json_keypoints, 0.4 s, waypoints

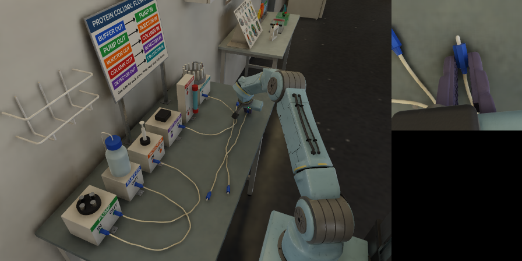R 412 -628 15, -3 -43 -90, -100 6 1, 12. Base. Camera 192 491 821, 31 -70 -64, -92 -39 -2
{"arm": {"points": [415.8, -576.1, 122.9, 428.0, -628.7, 14.6, 395.6, -626.6, 14.8]}, "base": [0.0, 0.0, 0.000]}

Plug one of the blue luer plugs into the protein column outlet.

{"arm": {"points": [415.0, -575.6, 131.9, 422.2, -627.8, 23.6, 401.8, -626.8, 23.7]}, "base": [0.1, 0.0, 0.001]}
